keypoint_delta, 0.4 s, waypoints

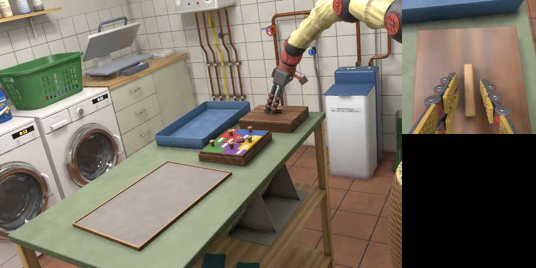R 208 554 1652, -36 90 25, 57 -1 82, 34. Camera 629, -6 35 93, 98 17 0

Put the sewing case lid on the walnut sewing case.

R500501500519500527481501471
